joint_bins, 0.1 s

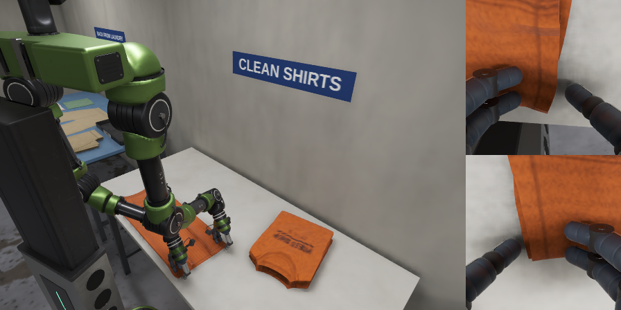R joints -3 -3 75 -36 -90 -61, 388 -270 19, 0 0 -100, 34 94 0, 36, tips 0 -27 145, 12 26 146, -12 25 146. L joints -71 2 69 36 -44 121, 173 -190 20, 0 0 -100, -34 -94 0, 36, tips 0 27 145, 12 -26 146, -12 -26 146. Torso joints 820. Base. Camera -410 -733 1017, 77 39 -50, 45 -89 -1

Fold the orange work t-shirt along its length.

128 128 128 128 128 128 71 128 129 128 128 126 128 128 126 128 128 128 128 128 128 128 69 128 126 128 128 129 128 128 130 128 128 128 128 128
